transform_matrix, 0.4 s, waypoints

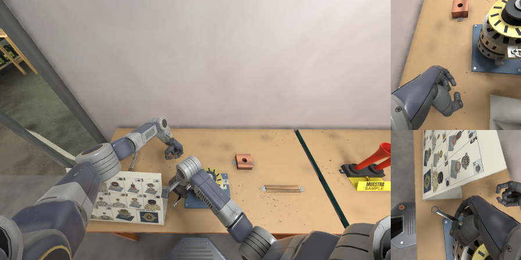R 331 62 118, -35 -26 -90, 56 72 -42, 0, tips 18 35 107, 19 55 107, 6 45 62, -10 43 56, -22 42 50. L 530 123 92, -44 24 -86, -44 78 45, 8, tips 18 -31 106, 18 -64 108, 6 -44 74, -10 -41 66, -22 -39 60. Base. Head 0 50. Camera 112 1 838, 64 0 -77, 0 -100 0
right matrix: -0.755 0.555 -0.348 0.331 0.647 0.719 -0.256 0.062 0.109 -0.418 -0.902 0.118; gripper: 0.000; thumb: 0.018 0.035 0.107; index: 0.019 0.055 0.107; middle: 0.006 0.045 0.062; ring: -0.010 0.043 0.056; little: -0.022 0.042 0.050
left matrix: -0.779 -0.443 -0.443 0.530 -0.581 0.777 0.243 0.123 0.237 0.447 -0.863 0.092; gripper: 0.008; thumb: 0.018 -0.031 0.106; index: 0.018 -0.064 0.108; middle: 0.006 -0.044 0.074; ring: -0.010 -0.041 0.066; little: -0.022 -0.039 0.060
base: 0.000 0.000 0.000
head: 0.001 0.872

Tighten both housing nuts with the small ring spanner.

right matrix: -0.755 0.555 -0.348 0.333 0.646 0.719 -0.256 0.061 0.108 -0.418 -0.902 0.118; thumb: 0.019 0.041 0.103; index: 0.019 0.051 0.106; ring: -0.010 0.044 0.056
left matrix: -0.779 -0.443 -0.443 0.529 -0.581 0.777 0.243 0.123 0.237 0.447 -0.863 0.093; index: 0.018 -0.063 0.108; ring: -0.010 -0.041 0.065; little: -0.021 -0.039 0.060
